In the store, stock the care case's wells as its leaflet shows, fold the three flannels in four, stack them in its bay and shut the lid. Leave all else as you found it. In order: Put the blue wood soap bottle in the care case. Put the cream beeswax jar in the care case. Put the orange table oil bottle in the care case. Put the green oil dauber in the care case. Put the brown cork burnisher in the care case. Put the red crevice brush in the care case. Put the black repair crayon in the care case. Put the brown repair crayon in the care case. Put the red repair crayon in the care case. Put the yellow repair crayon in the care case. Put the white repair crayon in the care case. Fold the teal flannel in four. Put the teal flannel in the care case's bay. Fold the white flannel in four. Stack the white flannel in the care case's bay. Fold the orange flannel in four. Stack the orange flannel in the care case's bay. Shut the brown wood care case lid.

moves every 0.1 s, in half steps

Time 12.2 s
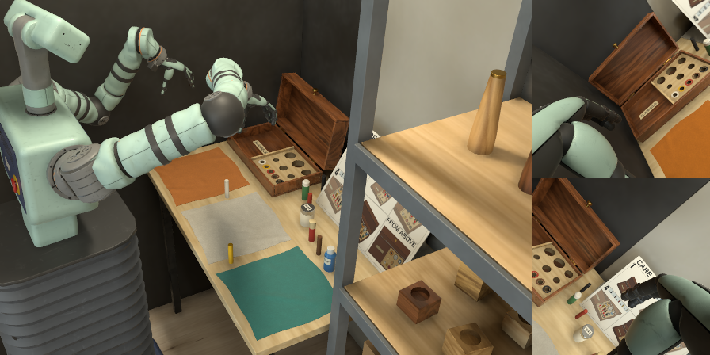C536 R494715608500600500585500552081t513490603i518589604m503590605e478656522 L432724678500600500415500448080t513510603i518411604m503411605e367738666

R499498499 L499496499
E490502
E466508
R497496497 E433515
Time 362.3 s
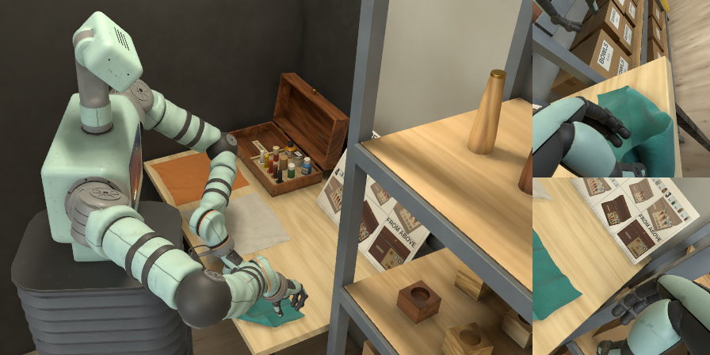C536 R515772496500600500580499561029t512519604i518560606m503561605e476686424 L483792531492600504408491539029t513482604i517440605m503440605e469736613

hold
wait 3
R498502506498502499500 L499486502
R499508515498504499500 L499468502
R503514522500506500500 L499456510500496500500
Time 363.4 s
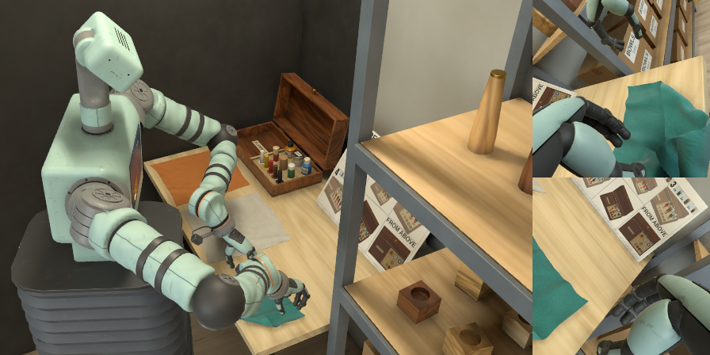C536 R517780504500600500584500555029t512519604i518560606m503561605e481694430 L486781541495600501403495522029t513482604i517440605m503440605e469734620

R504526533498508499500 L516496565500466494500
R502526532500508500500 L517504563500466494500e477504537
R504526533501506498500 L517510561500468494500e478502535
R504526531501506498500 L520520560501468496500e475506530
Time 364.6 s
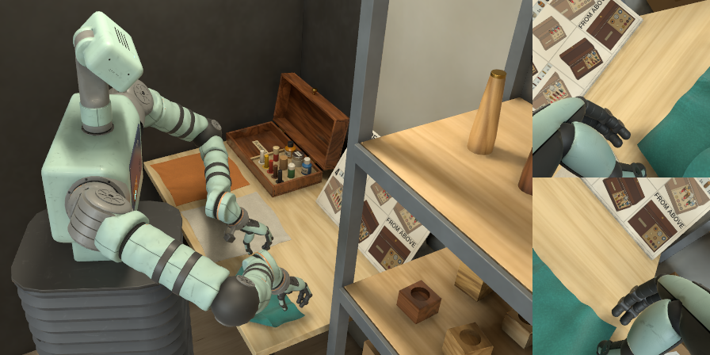C536 R519794519500600499589500545029t512519604i518560606m503561605e487711446 L496794570500600500405500468029t513482604i517440605m503440605e457738634

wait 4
R499498497 L499496497
hold
hold
hold
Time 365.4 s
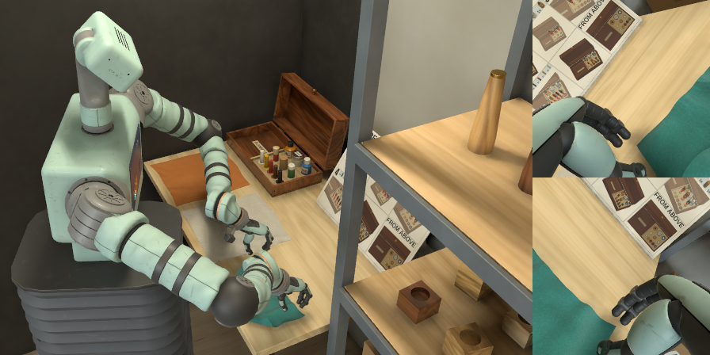C536 R519794519500600499589500545029t512519604i518560606m503561605e487711446 L496794569500600500405500468029t513482604i517440605m503440605e457738634

R500504500 L499506497
R500512500 L500514494
R499518497 L501522492
R499522496501500498500 L499526489499500502500
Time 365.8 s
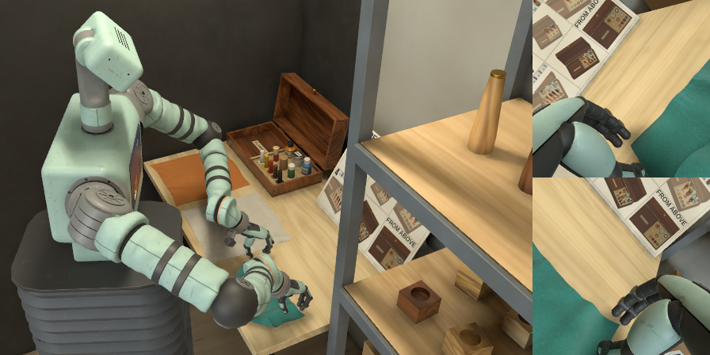C536 R520797518500600499589500545029t512519604i518560606m503561605e486713446 L496797568500600500405500468029t513482604i517440605m503440605e457739632

R499520497 L501520492
R498512499 L500512494
R498504499 L499504497
hold
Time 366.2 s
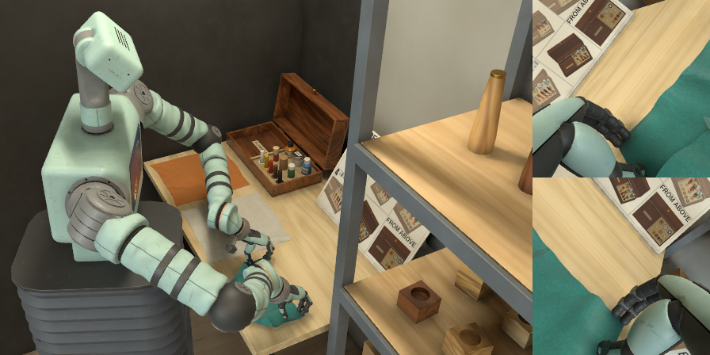C536 R520801518500600500589500545029t512519604i518560606m503561605e485716447 L497801567499600500405499468029t513482604i517440605m503440605e457741630

hold
hold
R497498501 L498498499
R497500501 L498500499
R498500499 L498502499
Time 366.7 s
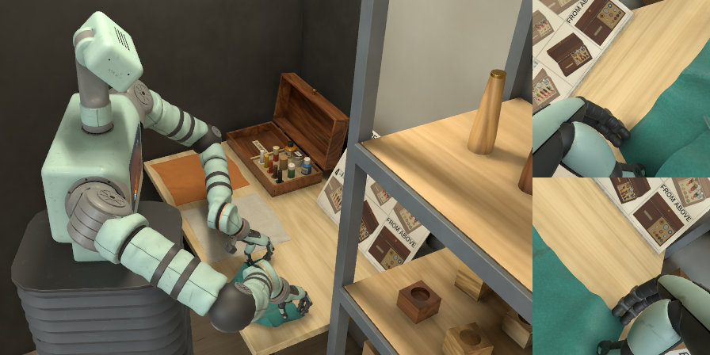C536 R520801518500600500589500545029t512519604i518560606m503561605e485717447 L497801567499600500405499468029t513482604i517440605m503440605e456741630

R498500499 L500504500
R498500499 L497504501
R498502499 L497502501
L497502501
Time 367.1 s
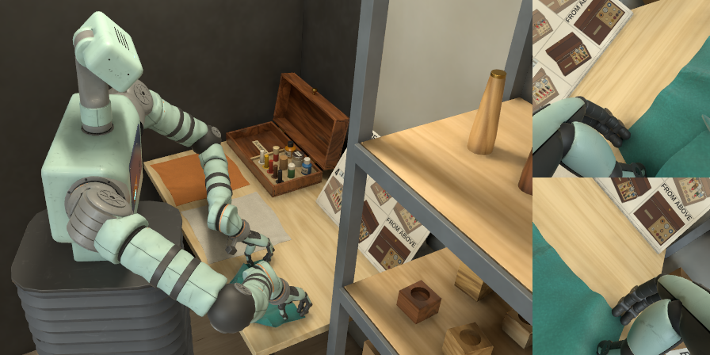C536 R520802518501600500589500545029t512519604i518560606m503561605e485717447 L497802567500600500405500468029t513482604i517440605m503440605e456741630

hold
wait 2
Rt501504500i500493499m500495500 Lt500496500i500505500m500505500
R499500502
Ri500494500m500495500 Li500505500
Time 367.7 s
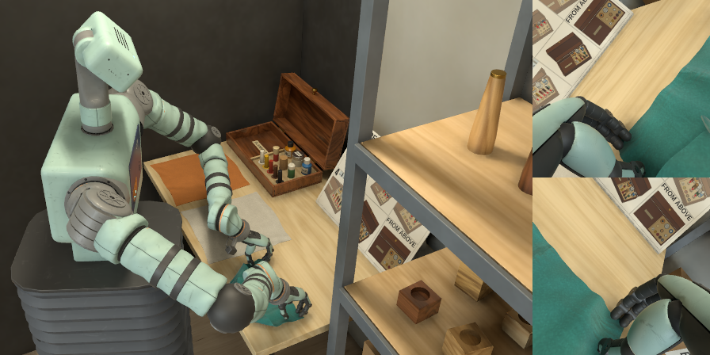C536 R520802518501600500589500545022t513521604i518555605m503557605e485717447 L497802567500600500405500468023t513479604i517443605m503443605e456741630

R498500499t500504500i500496500m500495500 Lt500496500i500505500m500505500
R498502499i500496500m500495500 L498502499t500496500i500505500m500505500
Rt500504500i500495500m500495500 Li500505500
Rt500504500i500495500m500495500 Lt500496500i500506500m500505500
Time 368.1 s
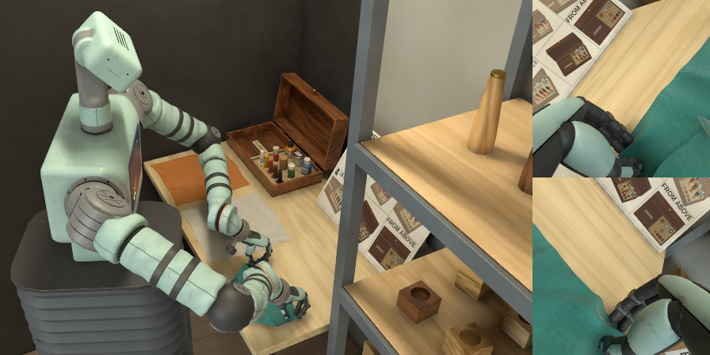C536 R520802518501600500589500545014t513524604i518551605m503551605e485717447 L497802567500600500405500468015t513476604i517448605m503448605e456741630

Rt500504500i500495500m500495500 Lt500496500i500506500m500505500
Rt500504500i500495500m500495500 Lt500496500i500506500m500505500
Rt500504500i500495500m500495500 Lt500496500i500506500m500505500
Rt500505500i500495500m500495500 Lt500496500i500506500m500505500
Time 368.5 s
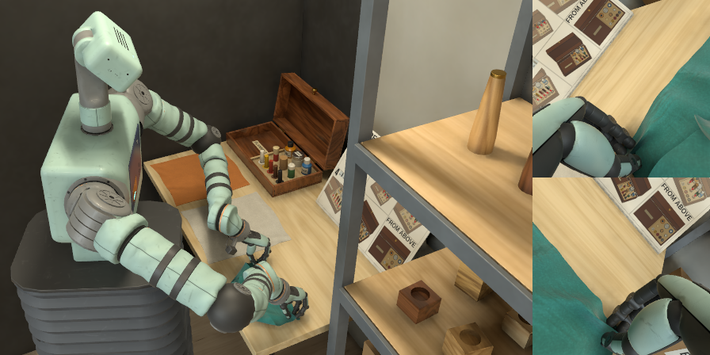C536 R520802518501600500589500545005t513528604i518545606m503545605e485717447 L497802567500600500405500468005t513472604i517454606m503454605e456741630

Rt500505500i500494499m500495500 Lt500495500i500506499m500505500
Rt500505500i500494499m500495500 L497502501t500495500i500507498m500505500
R498504499t500506500m500495500 Lt500494500m500505500
R498504499t500505500 Lt500494498m500502499
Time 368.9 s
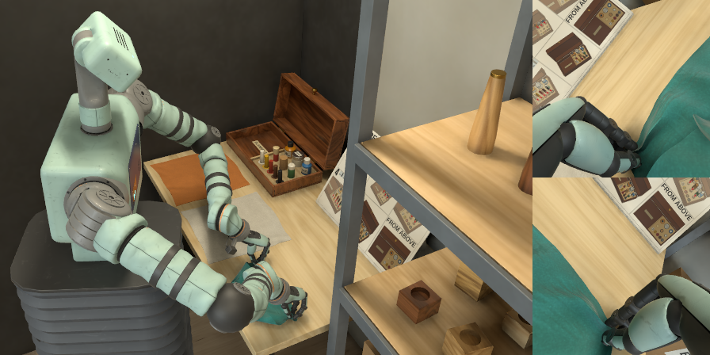C536 R520802518501600500589500545000t513530605i518542605m503540606e485717447 L497802567500600500405500468000t513471606i518458605m503459606e456741630

Rt501513496i499492497m501496498 Lt501482494i499511495m501506497
R498504499t502523490i498485493m501492496 L497502501t503473488i498518491m501509495
R498502499t504531485i497480490m502489494 Lt503470486i497519490m501510495
hold
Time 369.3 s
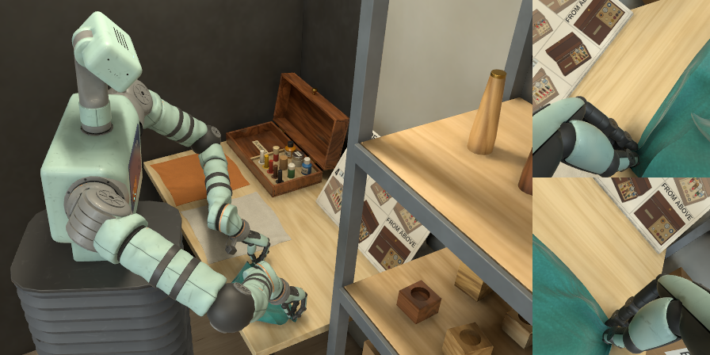C536 R520802518500600500589500545000t513532605i518541605m502537605e485717447 L497802567500600500405500468000t512468605i518459605m503460605e456741630

R498502499m502492495
hold
R498504499 L498502499
Li497519490
hold
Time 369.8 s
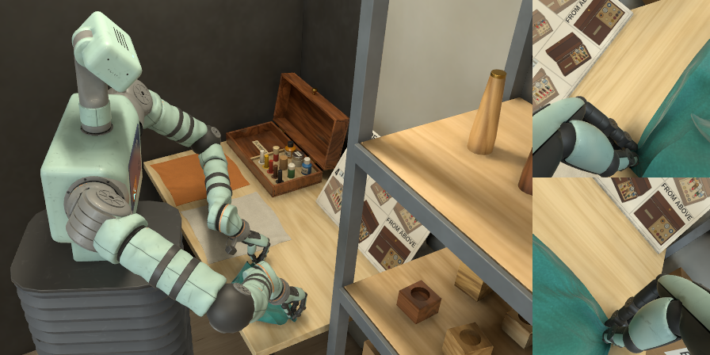C536 R520802518500600500589500545000t513532605i518541605m504538605e485717447 L497802567500600500405500468000t512468605i518459605m503461605e456741630

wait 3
Rm501491495
L497504501
hold
L497502501
hold
hold
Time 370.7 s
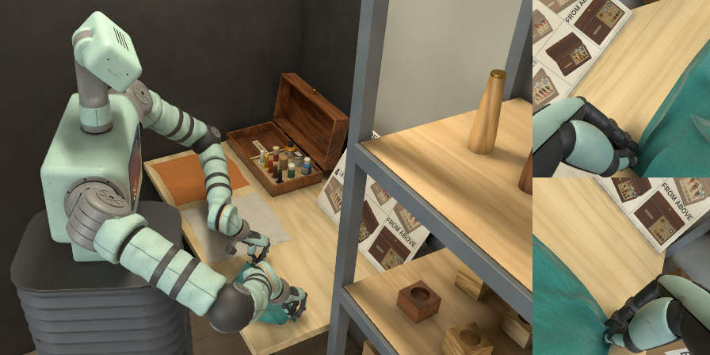C536 R520802518500600500589500545000t513532605i518540605m503537605e485717447 L497802567500600500405500468000t512468605i518459605m503461605e456741630

R498494499 L498492499
R498482499 L498482499
R500468500502498501500 L499470502
R498462499 L497462501501498498500
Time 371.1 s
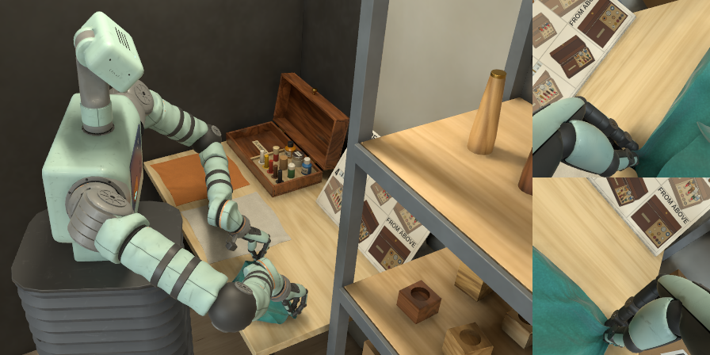C536 R520798518500600500589500545000t512532605i518541605m503537605e485715446 L497798567500600500405500468000t512468605i518459605m502461605e456741631

R497466501 L496466499
R497476501 L498476499
hold
L500496500
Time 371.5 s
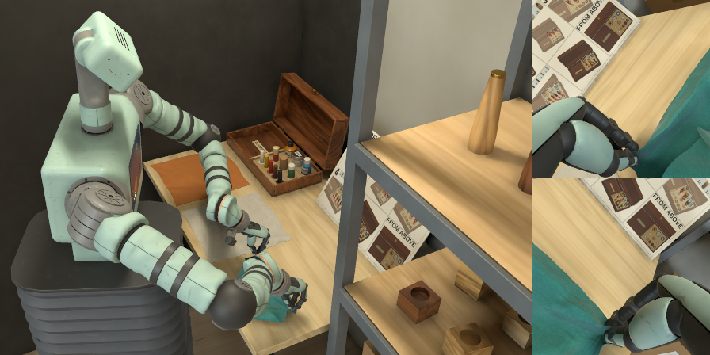C536 R520794518500600500589500545000t512532605i518541605m503537605e486712445 L497794567500600500406500467000t512468605i518459605m502461605e456740631

hold
R498496499
hold
hold
hold
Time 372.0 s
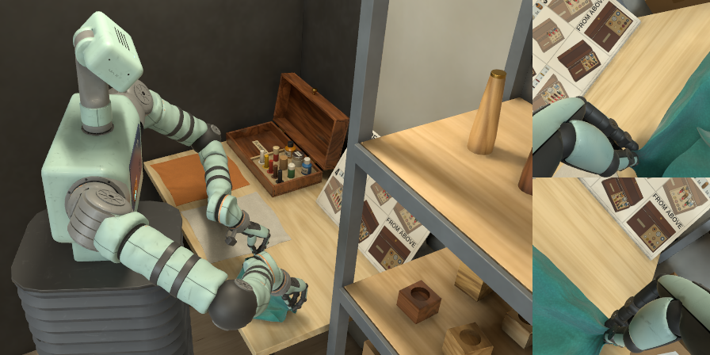C536 R520794518500600500589500545000t512532605i518540605m503537605e486712444 L497794567500600500406500467000t512468605i518459605m502461605e456740631

hold
Rt504529486
R497496501 L498494499500502500500
R501482503 L501480503499506502500e511482510
R504464506 L504464508499510502500e515472518
R508450509 L505450510499514504500e515464524
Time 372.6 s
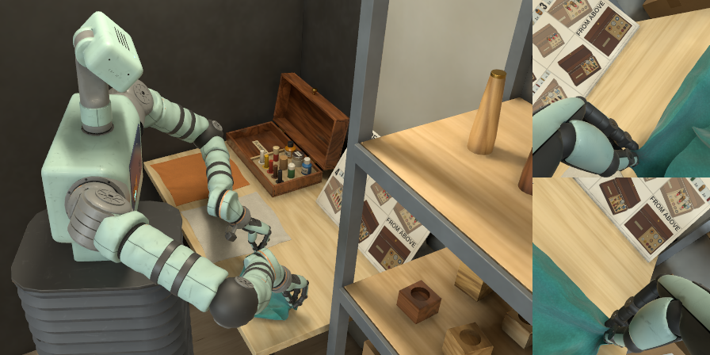C536 R520790519500600500589500545000t512532605i518540605m503537605e487709444 L497790568499600500404499471000t512468605i518459605m502461605e458737633

R509438510 L507440511498518506500e516456529
R511432512 L506434513498518506500e517450531
R511430512498500499500 L508430513499518504500
R511428512e513444506 L510428514501518504500
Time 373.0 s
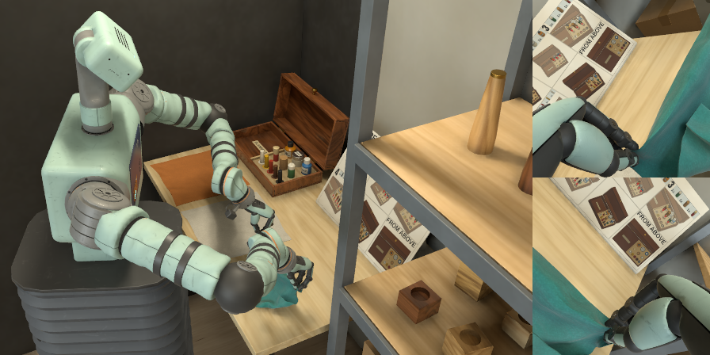C536 R523777521500600500589500545000t512532605i518540605m503537605e489700445 L499777570496600499401496485000t512468605i518459605m502461605e461727640

R513428513500502500500 L510428514501516504500
R514430513 L510430514499514502500
R515430511500502500500 L513430513500512500500
R514428513 L513430513500510500500
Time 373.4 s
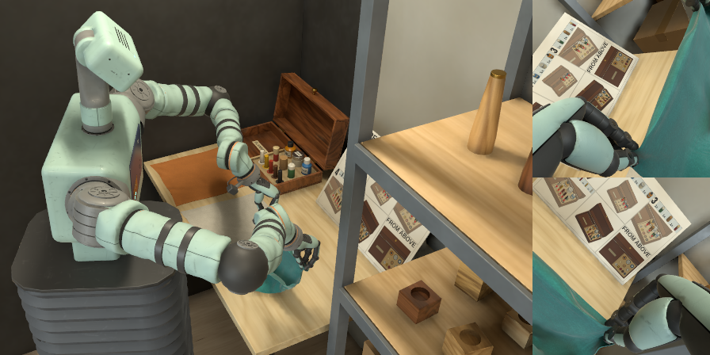C536 R526761524500600500590500544000t512532605i518540605m503537605e491688446 L502761573494600500400494496000t512468605i518459605m502461605e463715645

R514428513500502500500 L512428515500508500500
R516430514 L514428515500508500500
R516432514500502500500 L514430513501508498500
R513436511 L511438512501506498500
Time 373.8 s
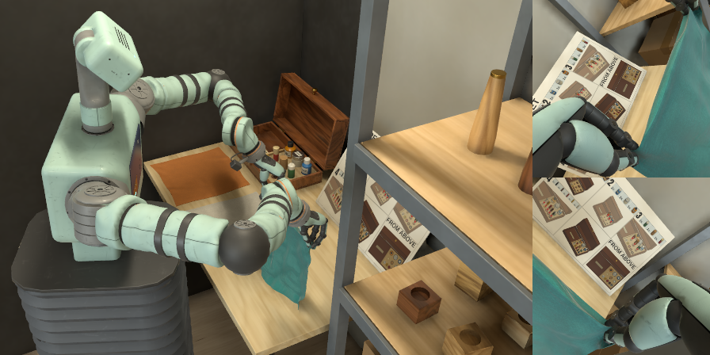C536 R530746528500600500590500543000t512532605i518540605m503537605e491679448 L506746577494600500400494502000t512468605i518459605m502461605e464704649

R510444508500502500500e499462510 L509446511500506500500
R508456507 L508456507500506500500
R507468504 L504468506
R504482501 L501482503m502509495
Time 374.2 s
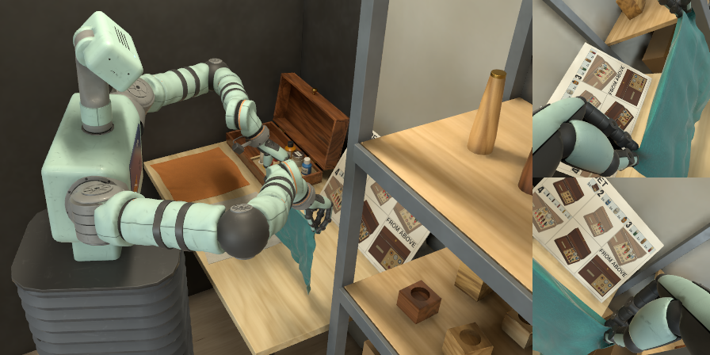C536 R533737529500600500591500542000t512532605i518540605m503537605e491672450 L508737579495600500400495506000t512468605i518459605m502461605e463698651

hold
hold
hold
hold
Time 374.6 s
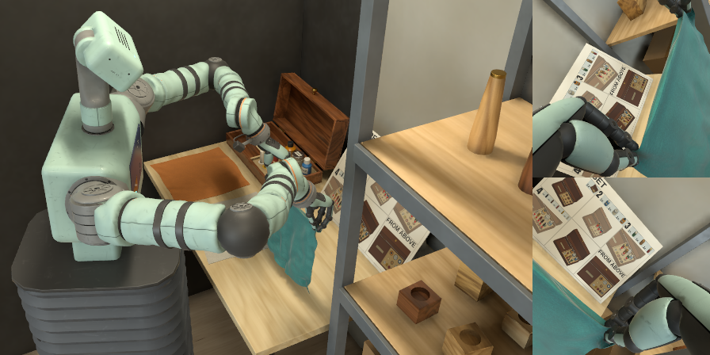C536 R533736529500600500591500542000t512532605i518540605m503537605e491672450 L508736579495600500400495506000t512468605i518459605m503461605e463697651

hold
hold
hold
hold
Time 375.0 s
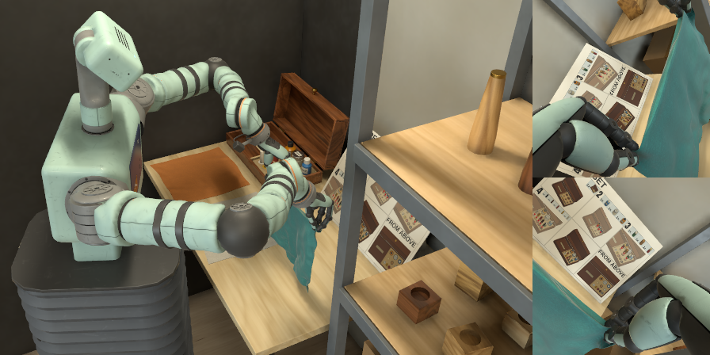C536 R533736529500600500591500542000t512532605i518540605m503537605e491672450 L508736579495600500400495506000t512468605i518459605m503461605e463697651

hold
hold
hold
hold
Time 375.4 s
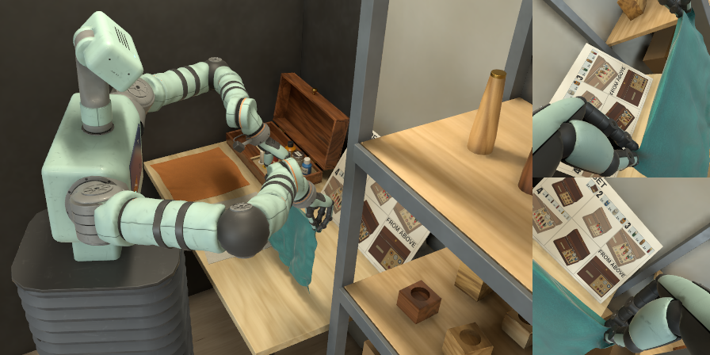C536 R533736529500600500591500542000t512532605i518540605m503537605e491672450 L508736579495600500400495506000t512468605i518459605m503461605e463697651

hold
hold
hold
hold
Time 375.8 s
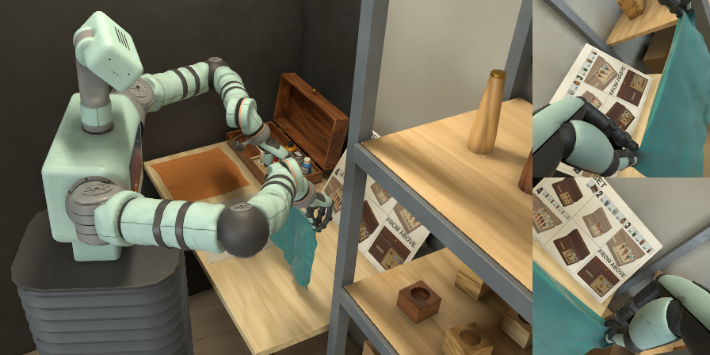C536 R533736529500600500591500542000t512532605i518540605m503537605e491672450 L508736579495600500400495506000t512468605i518459605m503461605e463697651

hold
hold
hold
hold
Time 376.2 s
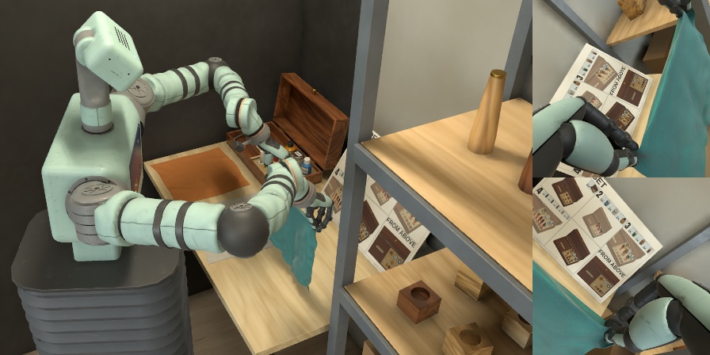C536 R533736529500600500591500542000t512532605i518540605m503537605e491672450 L508736579495600500400495506000t512468605i518459605m503461605e463697651

hold
hold
hold
hold
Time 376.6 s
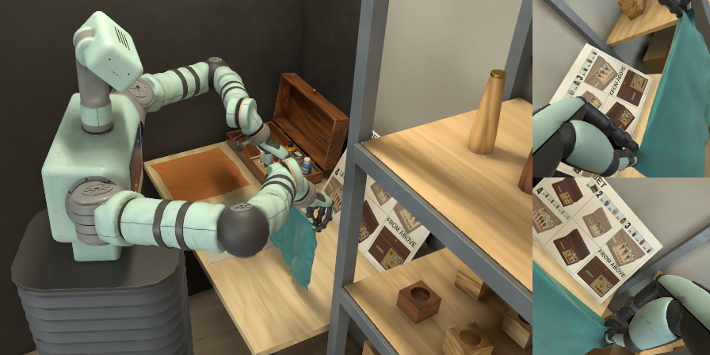C536 R533736529500600500591500542000t512532605i518540605m503537605e491672450 L508736579495600500400495506000t512468605i518459605m503461605e463697651

hold
hold
hold
hold
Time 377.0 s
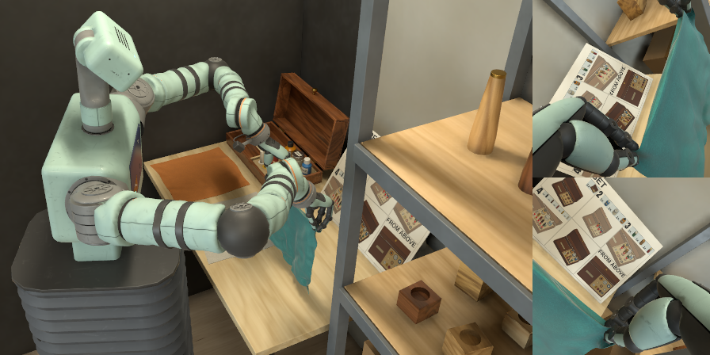C536 R533736529500600500591500542000t512532605i518540605m503537605e491672450 L508736579495600500400495506000t512468605i518459605m503461605e463697651

hold
hold
hold
R497506497 L496506499
R495516496 L494518498
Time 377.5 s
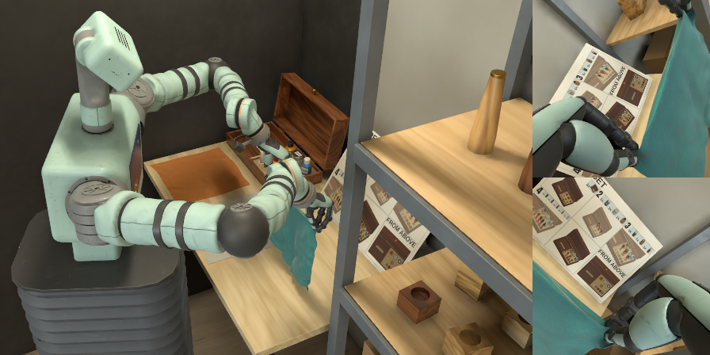C536 R533737529500600500591500542000t512532605i518540605m503537605e491672450 L508737579495600500400495506000t512468605i518459605m503461605e463698651

R495526496 L494526498
R496530494 L495530496501500503500
R492534493 L491534495
R486534491 L487534494501502503500
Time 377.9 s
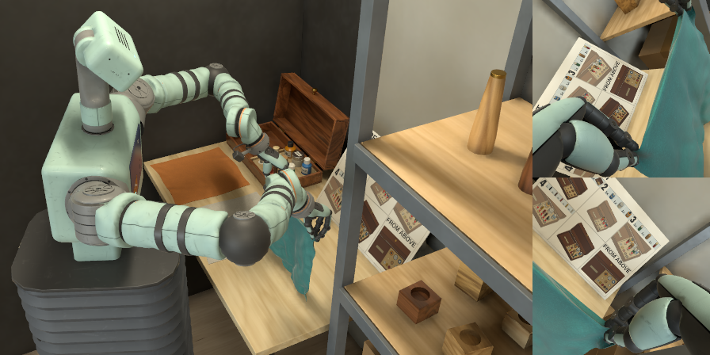C536 R532744529500600500591500542000t512532605i518540605m503537605e492677450 L507744578494600500400494505000t512468605i518459605m503461605e463703650

R479530487 L480532489502502505500
R474526485 L473526487502500507500
R470522483 L469522485502500507500
R468518483498498499500 L468520483502500507500
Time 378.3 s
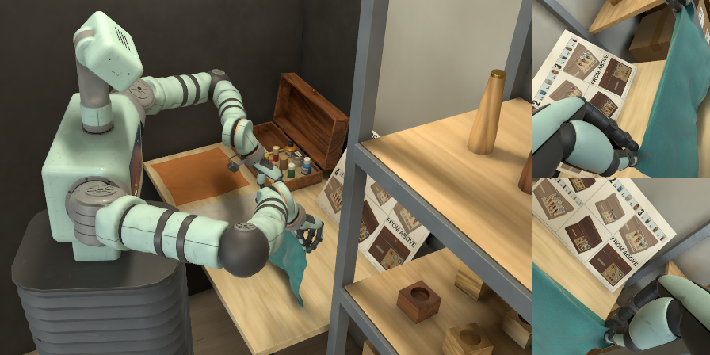C536 R527751526500600500591500542000t512532605i518540605m503537605e491681447 L502751576489599502401489506000t512468605i518459605m503461605e464706649

R468518483 L466518482504500508500
R468518483500498500500 L465518484504500508500
R467520480 L467520485501502509500
R467520480500498500500 L467520485502502507500
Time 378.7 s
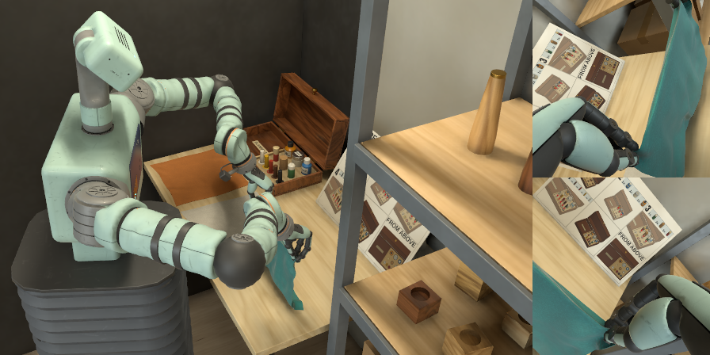C536 R520755522500600500590500544000t512532605i518540605m503537605e489684443 L495755572483599503402483506000t512468605i519459605m503461605e466709646

R468520483e493512485 L467520485502500507500
R469520485500498500500e494512487 L469522485502500505500
R472524484e494516487 L469524485
R472526484500498500500 L471524486
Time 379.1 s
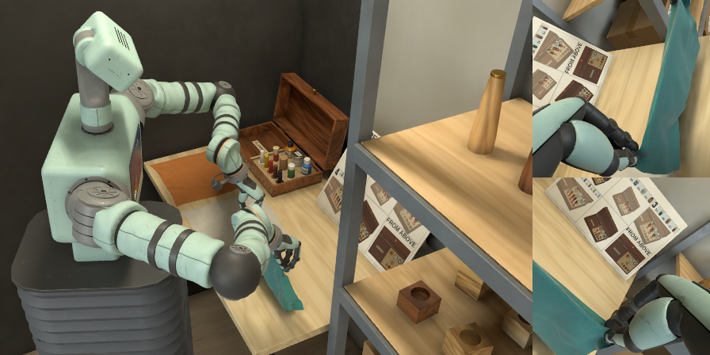C536 R514761519500600500589500545000t512532605i518540605m503537605e488687440 L489761569480598505402480506000t512468605i519459605m503461605e467713643

R473526487 L470526488499500502500
R473526487500498500500 L470528488
R474526485 L472526488
R474526485 L471526486
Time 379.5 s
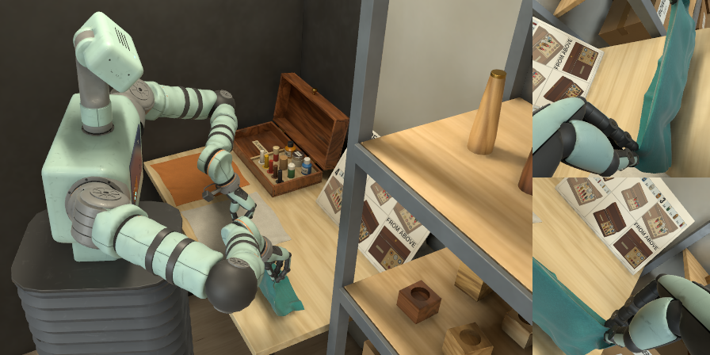C536 R508767516500600500589500546000t512532605i518540605m503537605e486693437 L483767566480598505402479506000t512468605i519459605m503461605e467718640

R473526487500498500500 L470528488
R473526487 L472526488
R475524485498498499500 L474524489
R479520488 L478520490
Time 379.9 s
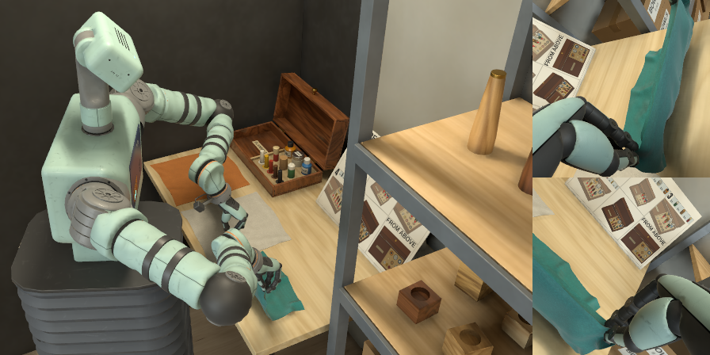C536 R502773513500600500588500547000t512532605i518540605m503537605e484698434 L477773563479598504402479506000t512468605i519459605m503461605e465725637

R484516492 L481516494
R487510494 L487512495
R493504496 L492504497
hold
